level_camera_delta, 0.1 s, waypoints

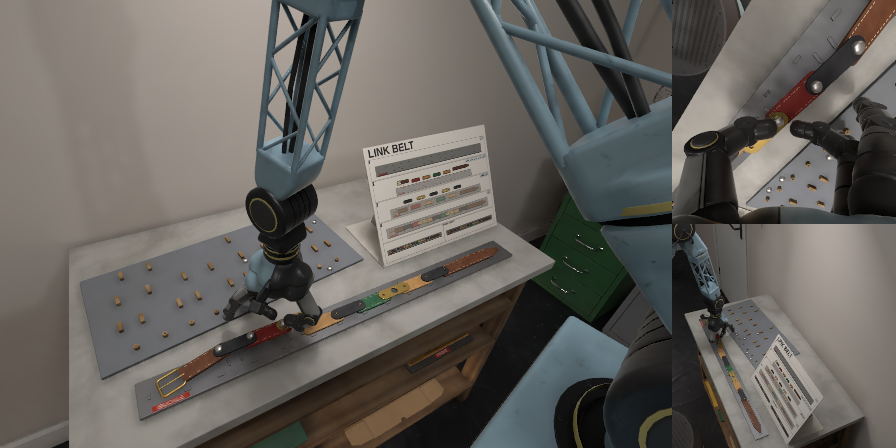R -76 584 471, -4 100 2, -94 -5 35, 15, tips 0 -21 158, 30 98 175, 0 17 160, -30 97 175. Camera 633, 3 59 81, 100 -6 0

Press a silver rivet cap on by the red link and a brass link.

R506499493500500500499t500501498i500501500m500500500r500500500
